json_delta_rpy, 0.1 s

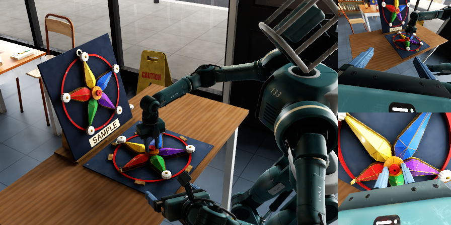R 563 -76 52, 0 0 -100, -82 -57 0, 35. L 437 421 289, 50 -79 -36, -87 -48 -13, 110. Base. Camera 361 1120 975, 9 -84 -53, -100 -10 -1

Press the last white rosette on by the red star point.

{}
